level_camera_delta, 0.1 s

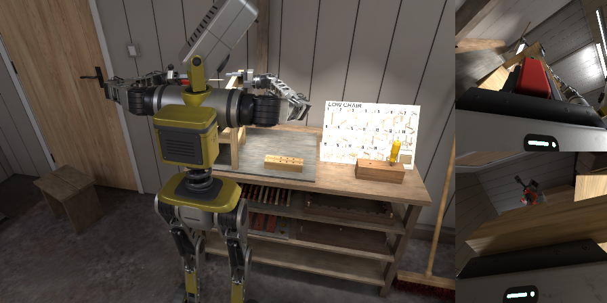R -16 483 1410, -99 0 16, 0 100 -1, 60. L -193 481 1465, 99 -1 -12, -10 -71 -70, 42. Base. Camera 1620, -2 53 85, 100 4 0

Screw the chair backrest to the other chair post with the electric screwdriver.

R500500498499498500490 L482499502500500500490 B500500500
